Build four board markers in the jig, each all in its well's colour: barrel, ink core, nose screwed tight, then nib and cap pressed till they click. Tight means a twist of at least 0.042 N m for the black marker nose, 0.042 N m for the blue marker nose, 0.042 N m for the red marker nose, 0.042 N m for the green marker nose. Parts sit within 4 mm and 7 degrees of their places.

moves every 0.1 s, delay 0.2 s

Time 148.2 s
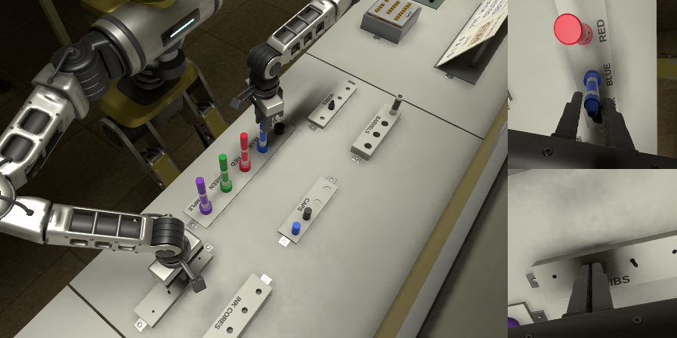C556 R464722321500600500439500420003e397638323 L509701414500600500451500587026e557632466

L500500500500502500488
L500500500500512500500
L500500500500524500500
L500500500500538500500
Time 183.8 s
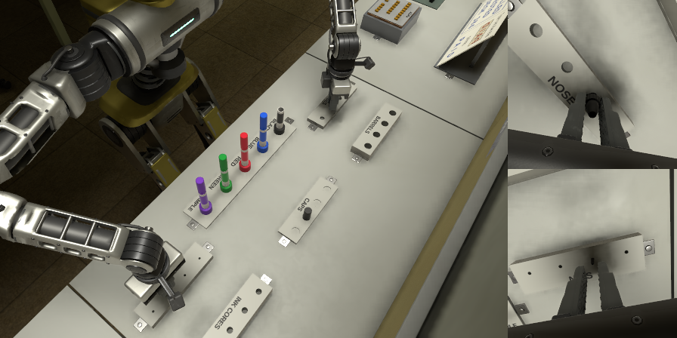C556 R456714311500600500439500421016e389636326 L562719450500600500505500400018e552635516

L495488497500488500500
L492488496500483500500
L489487495500481500500
L487486493500481500500
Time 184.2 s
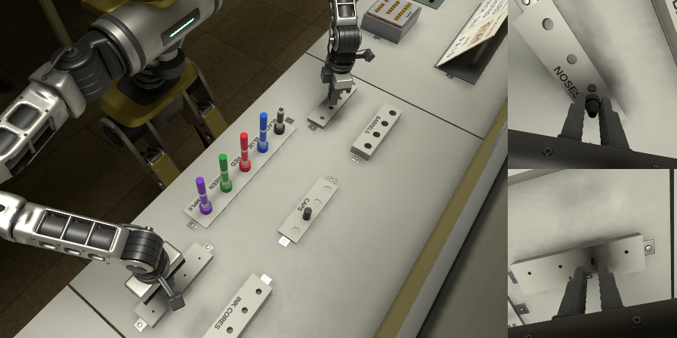C556 R456714311500600500439500421016e389636326 L560714449500600500519500402018e552634517

L485486492500481500500
L483487492500481501500
L483488492500481501500
L483489492500481500500
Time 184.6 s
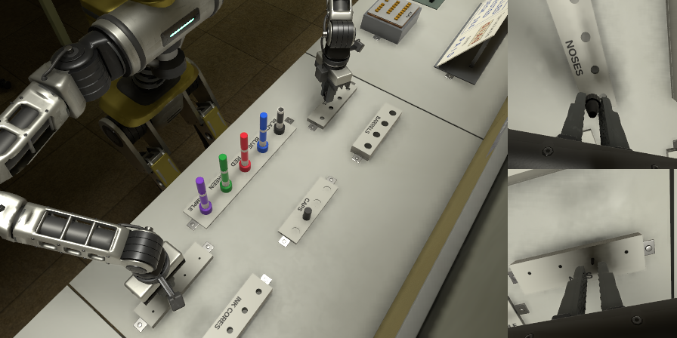C556 R456714311500600500439500421016e389636326 L554708446500600500546500411018e552633515

L483489491500481500500e504492490
L482489491500480500500
L482491491500480500500
L481492491500481500500
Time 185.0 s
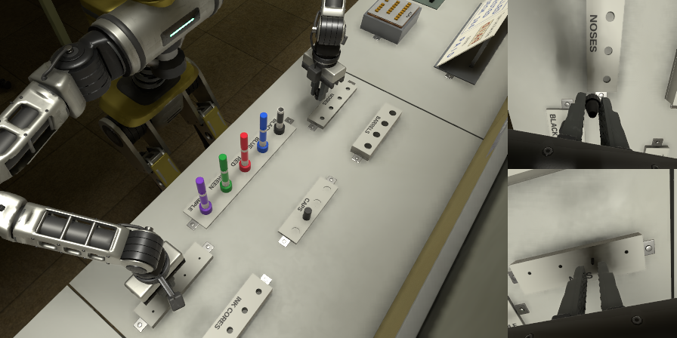C556 R456714311500600500439500421016e389635325 L547703442500600500570500429018e554630511

L481491491500481500500
L481492491500481500500
L481493490500481501500
L482493490500481501500e503493483
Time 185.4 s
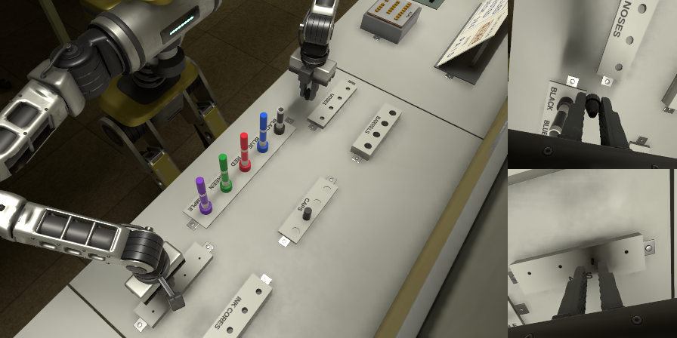C556 R456714311500600500439500421016e389635325 L538699438500600500588500452018e556629506

L482495491500481500500
L482495492500480500500
L484496492500480500500
L486498493500481500500
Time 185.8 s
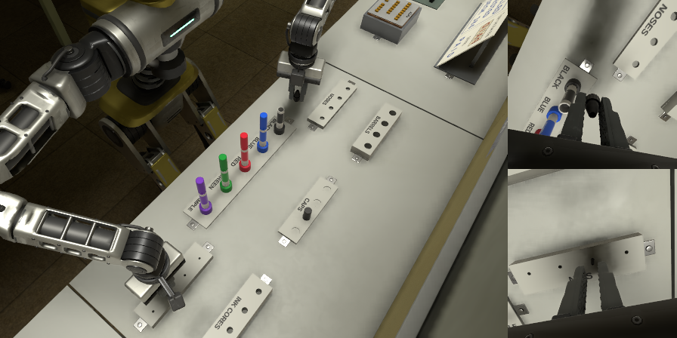C556 R456714311500600500439500421016e389636326 L530696434500600500598500479018e557627498

L487500494500481500500
L489500495500481500500
L492501496500481500500
L493502497500481500500
